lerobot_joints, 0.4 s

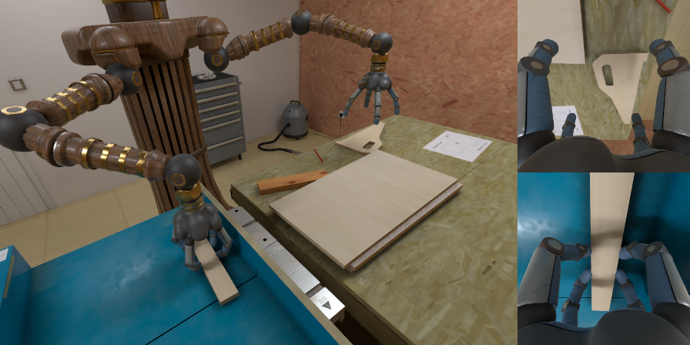R joints 63 89 -104 98 87 -76 6, 672 -426 43, 0 0 -100, 87 49 0, 60, tips 0 -40 177, 40 8 176, 5 39 176, -38 -7 176. L joints 50 109 -114 70 -64 75 -137, 793 500 207, 0 0 -100, -86 -51 0, 195, tips 0 110 179, 109 0 179, 0 -110 179, -110 0 179. Torso joints 334. Camera 1161 -706 629, -57 63 -52, 77 64 -7
{"right_j1.pos": 63.5, "right_j2.pos": 88.7, "right_j3.pos": -104.3, "right_j4.pos": 97.9, "right_j5.pos": 86.7, "right_j6.pos": -75.8, "right_j7.pos": 5.9, "right_grip.pos": 30, "right_thumb_x.pos": 0.0, "right_thumb_y.pos": -40.5, "right_thumb_z.pos": 176.7, "right_index_x.pos": 40.2, "right_index_y.pos": 8.1, "right_index_z.pos": 176.2, "right_middle_x.pos": 5.4, "right_middle_y.pos": 38.7, "right_middle_z.pos": 175.9, "right_ring_x.pos": -38.4, "right_ring_y.pos": -6.9, "right_ring_z.pos": 175.7, "left_j1.pos": 50.4, "left_j2.pos": 108.6, "left_j3.pos": -113.7, "left_j4.pos": 69.8, "left_j5.pos": -63.8, "left_j6.pos": 75.4, "left_j7.pos": -136.9, "left_grip.pos": 100, "left_thumb_x.pos": 0.0, "left_thumb_y.pos": 109.8, "left_thumb_z.pos": 179.1, "left_index_x.pos": 109.4, "left_index_y.pos": -0.1, "left_index_z.pos": 179.2, "left_middle_x.pos": -0.1, "left_middle_y.pos": -109.6, "left_middle_z.pos": 178.8, "left_ring_x.pos": -109.9, "left_ring_y.pos": 0.0, "left_ring_z.pos": 178.8, "t1.pos": 334.3}

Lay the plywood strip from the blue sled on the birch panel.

{"right_j1.pos": 63.9, "right_j2.pos": 90.2, "right_j3.pos": -102.1, "right_j4.pos": 98.8, "right_j5.pos": 88.4, "right_j6.pos": -77.8, "right_j7.pos": 5.8, "right_grip.pos": 23, "right_thumb_x.pos": 0.0, "right_thumb_y.pos": -18.2, "right_thumb_z.pos": 166.5, "right_index_x.pos": 9.2, "right_index_y.pos": -9.1, "right_index_z.pos": 160.8, "right_middle_x.pos": -4.1, "right_middle_y.pos": 9.7, "right_middle_z.pos": 161.9, "right_ring_x.pos": -11.4, "right_ring_y.pos": 6.6, "right_ring_z.pos": 162.8, "left_j1.pos": 50.4, "left_j2.pos": 108.6, "left_j3.pos": -113.7, "left_j4.pos": 69.8, "left_j5.pos": -63.8, "left_j6.pos": 75.4, "left_j7.pos": -136.9, "left_grip.pos": 100, "left_thumb_x.pos": 0.0, "left_thumb_y.pos": 109.8, "left_thumb_z.pos": 179.1, "left_index_x.pos": 109.7, "left_index_y.pos": -0.2, "left_index_z.pos": 179.1, "left_middle_x.pos": -0.5, "left_middle_y.pos": -109.9, "left_middle_z.pos": 178.5, "left_ring_x.pos": -109.6, "left_ring_y.pos": -0.1, "left_ring_z.pos": 178.9, "t1.pos": 334.4}
